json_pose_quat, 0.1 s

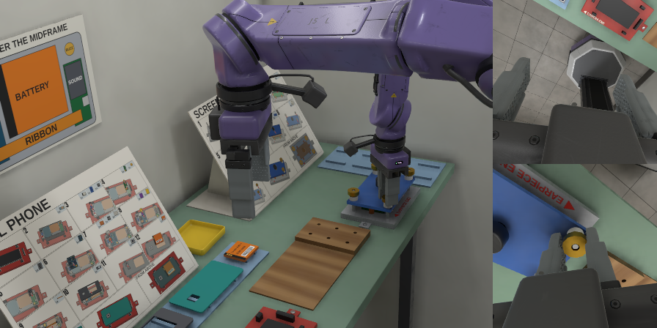R 345 -315 70, 0 0 -100, -46 89 0, 25. L 517 276 395, 0 0 -100, 0 -100 0, 94. Base. Camera 328 1031 803, 22 -88 -43, -97 -21 -7
{"right": {"position": [0.345, -0.315, 0.070], "rotation": [0.001, 0.235, -0.972, 0.002], "gripper": 0.025}, "left": {"position": [0.517, 0.276, 0.395], "rotation": [0.000, -1.000, 0.000, -0.001], "gripper": 0.094}, "base": [0.000, 0.000, 0.000]}

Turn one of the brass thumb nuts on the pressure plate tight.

{"right": {"position": [0.347, -0.314, 0.071], "rotation": [-0.005, 0.145, -0.989, 0.002], "gripper": 0.000}, "left": {"position": [0.518, 0.277, 0.394]}}
